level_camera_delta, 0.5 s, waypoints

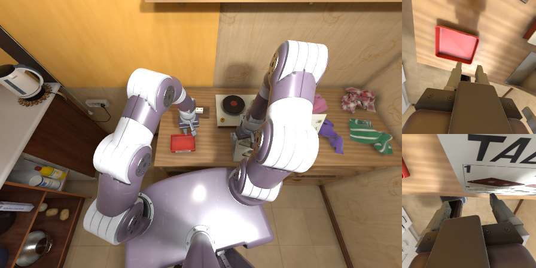R 208 703 339, 0 100 0, 97 0 23, 94. L -60 721 403, 0 100 -1, 99 0 15, 34. Base. Camera 879, 0 88 47, 100 0 0

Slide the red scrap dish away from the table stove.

R500500500 L519598501501509499500
